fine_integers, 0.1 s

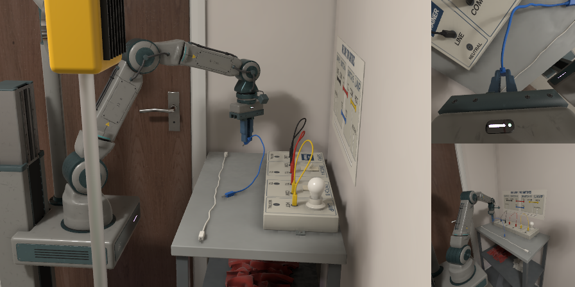R 529 258 974, 2 -2 -100, -71 -71 0, 11. Base. Camera 595 -1491 1482, -9 95 -29, 100 10 0
52875,25848,97428,28907,-12021,335,1065,0,0,0

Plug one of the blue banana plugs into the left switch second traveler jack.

53751,23147,97910,29153,-9933,2190,0,1,0,-4
